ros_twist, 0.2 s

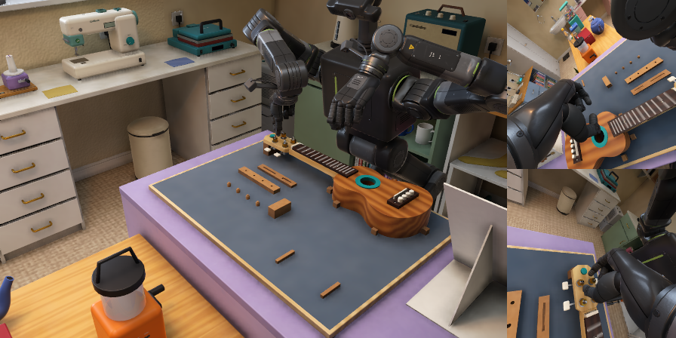R 424 -13 111, 0 0 -100, -55 -84 0, 10, tips 14 29 124, 15 65 125, 6 43 73, -10 40 65, -22 40 58. L 433 237 203, 0 -1 -100, -100 0 0, 10, tips 17 -29 106, 17 -65 108, 6 -43 74, -10 -40 66, -21 -39 59. Base. Camera 1245 870 686, -55 -66 -51, -77 64 -1

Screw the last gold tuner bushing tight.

right_twist: {linear: {x: -0.016, y: 0.003, z: -0.001}, angular: {x: 0.01, y: 0.00, z: 2.01}}
right_gripper: {position: 0.010}
right_thumb: {thumb_x: 0.000, thumb_y: 0.000, thumb_z: 0.000}
right_index: {index_x: 0.000, index_y: 0.000, index_z: 0.000}
right_middle: {middle_x: 0.000, middle_y: 0.000, middle_z: 0.006}
right_ring: {ring_x: 0.000, ring_y: 0.000, ring_z: 0.006}
right_little: {little_x: 0.000, little_y: 0.000, little_z: 0.000}
left_twist: {linear: {x: 0.003, y: 0.000, z: -0.001}, angular: {x: 0.00, y: 0.00, z: 0.00}}
left_gripper: {position: 0.010}
left_thumb: {thumb_x: 0.000, thumb_y: 0.000, thumb_z: 0.000}
left_index: {index_x: 0.000, index_y: 0.000, index_z: 0.000}
left_middle: {middle_x: 0.000, middle_y: 0.000, middle_z: 0.000}
left_ring: {ring_x: 0.000, ring_y: 0.000, ring_z: 0.000}
left_little: {little_x: 0.000, little_y: 0.000, little_z: 0.000}
cmd_vel: {linear: {x: 0.000, y: 0.000}, angular: {z: 0.00}}
